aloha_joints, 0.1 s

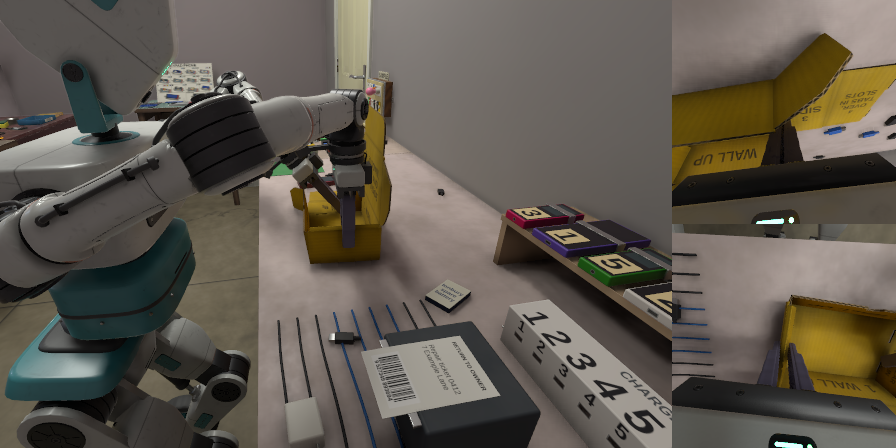R joints 117 11 -105 77 -63 86 -118, 486 -23 54, 1 1 -100, 1 100 1, 15. L joints 128 53 -124 131 66 -64 82, 495 210 20, 62 -1 -78, 2 100 0, 2. Torso joints 247. Camera 405 -637 405, 8 89 -46, 100 -10 -1
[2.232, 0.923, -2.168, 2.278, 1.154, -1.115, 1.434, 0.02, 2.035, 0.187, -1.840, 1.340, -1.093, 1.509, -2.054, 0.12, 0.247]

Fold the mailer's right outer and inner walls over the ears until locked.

[2.217, 0.911, -2.176, 2.254, 1.183, -1.108, 1.418, 0.00, 2.015, 0.179, -1.852, 1.334, -1.101, 1.497, -2.060, 0.00, 0.246]
